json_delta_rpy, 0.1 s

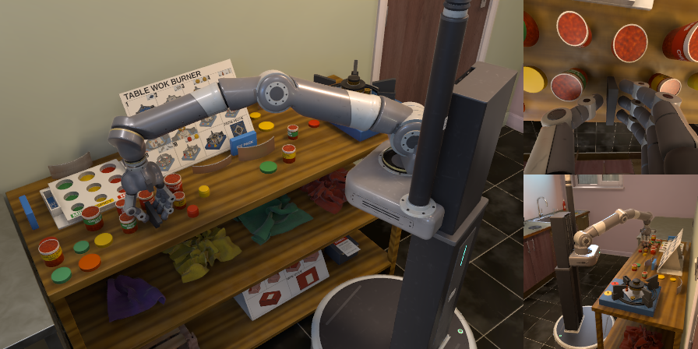R 576 527 50, -1 -6 -100, -23 -97 6, 25, tips 0 -25 176, 30 23 178, 0 23 178, -30 23 178. Base. Camera -421 1128 1010, 54 -59 -60, -75 -65 -4

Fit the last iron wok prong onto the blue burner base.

{"arm": {"grip": 0.12, "thumb": {"thumb_x": 0.0, "thumb_y": -2.8, "thumb_z": -0.5}, "index": {"index_x": 0.0, "index_y": 2.5, "index_z": 0.1}, "middle": {"middle_x": 0.0, "middle_y": 2.6, "middle_z": 0.1}, "ring": {"ring_x": 0.0, "ring_y": 2.1, "ring_z": 0.1}}}
